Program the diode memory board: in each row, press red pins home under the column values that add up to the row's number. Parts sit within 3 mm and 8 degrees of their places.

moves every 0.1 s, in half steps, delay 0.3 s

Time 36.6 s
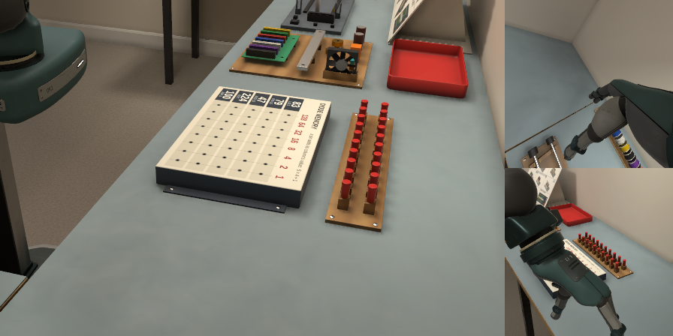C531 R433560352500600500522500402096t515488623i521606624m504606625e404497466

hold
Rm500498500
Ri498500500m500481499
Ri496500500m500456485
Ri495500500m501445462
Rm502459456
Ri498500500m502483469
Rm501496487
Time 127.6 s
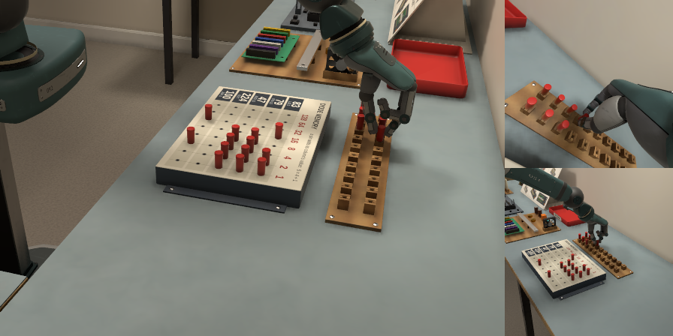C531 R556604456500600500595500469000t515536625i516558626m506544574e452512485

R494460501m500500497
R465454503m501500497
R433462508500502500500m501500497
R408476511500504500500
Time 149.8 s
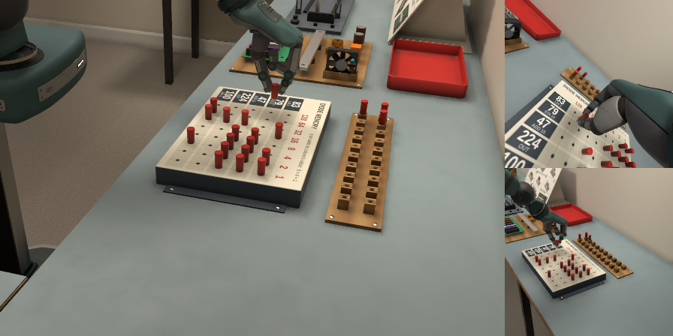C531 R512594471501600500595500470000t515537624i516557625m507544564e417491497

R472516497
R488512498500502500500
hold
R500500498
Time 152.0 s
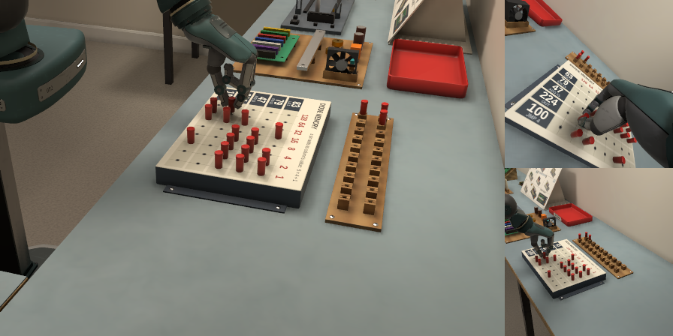C531 R498601470501600500594499465000t515537624i516557625m507545563e408489499

hold
Rt505522491
R498510500t504517494i502483493
R498508500t502506498i501494498
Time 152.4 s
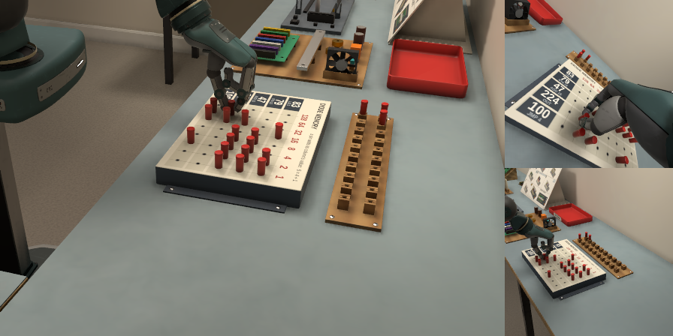C531 R498602470501600500594499465000t514537623i517556625m507545563e410489499

R500504498t500499500i501501500
R500500498t500497500i501503500
R500494498i500502500
R500480500
R506466499
R538464501500496500500
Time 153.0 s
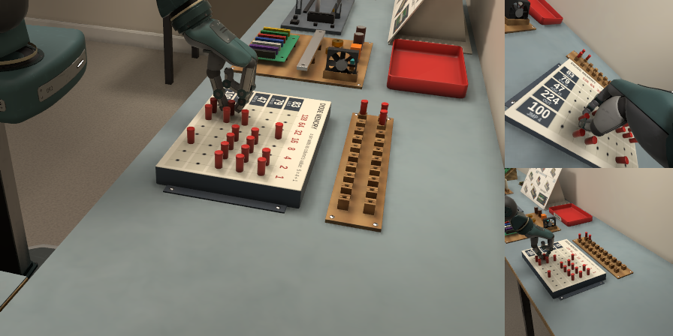C531 R498603470500600500594500465002t513535624i517558625m507545563e409489499

R573472502500494502500i500501500m500500502
R602486501500492502500t501499500i499501500m500501504
R614494501500492500500t501499501i499501500m500499505
R618500502500492498500i499501500m499498508
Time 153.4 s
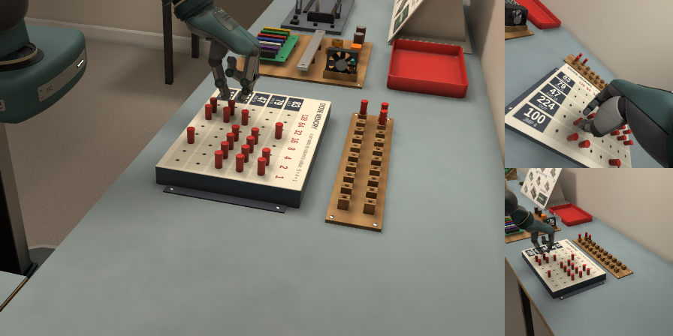C531 R501597470501600500594499466004t513534624i517559625m507545563e408489499

R618500502500492498500
R620500502500494498500t501500500m500500505
R617502504500494498500m500500502
R615504504500494498500m500500502
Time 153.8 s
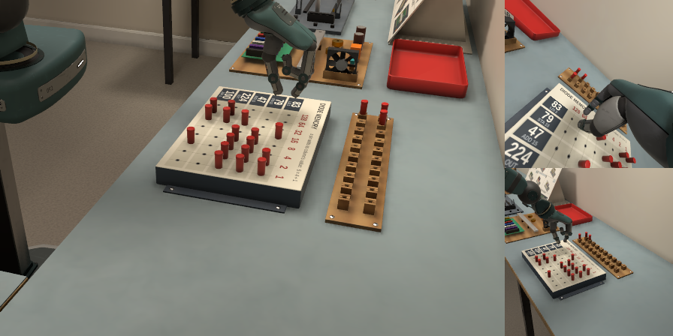C531 R523595470499600500596501472005t514533624i516561625m507544569e424493495

R607508502
R581522501500496498500
R553536500
R526540501
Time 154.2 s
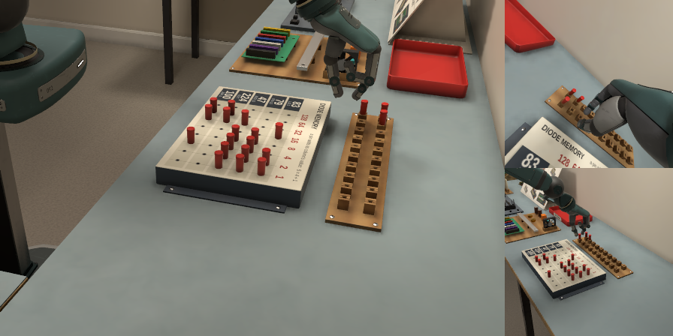C531 R547595470499600500597501476005t515533624i515561625m506543574e442503492

R510532502
R500518500
R498506500
hold
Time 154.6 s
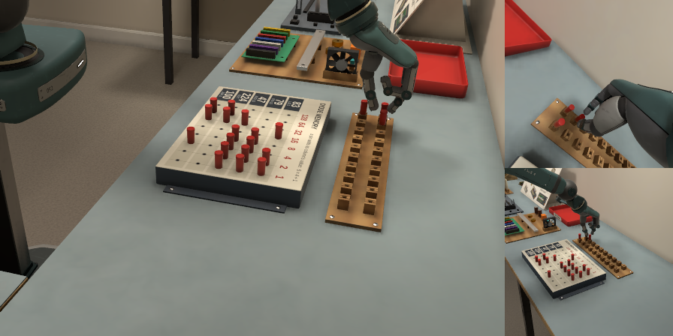C531 R559602470499600500597501478005t515533624i515561625m506543574e453511491

hold
Rt500505500i500495500
hold
Rt500505500i501495500
